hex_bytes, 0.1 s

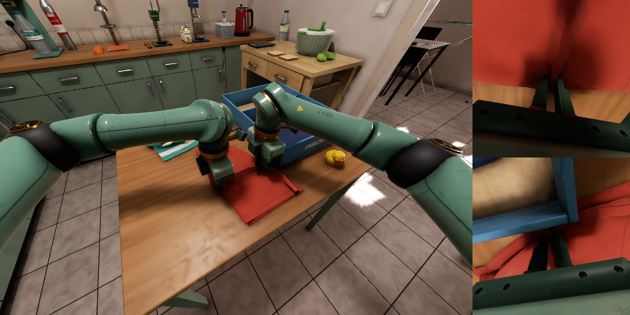R 78 382 337, -1 100 -1, 50 0 -87, 14. L -49 382 268, 1 100 0, 47 -1 -88, 13. Base. Head 3 46. Camera 399, 0 72 70, 100 0 0

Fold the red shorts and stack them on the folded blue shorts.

800800800800800800E45800800800800800800E3E800800800800800
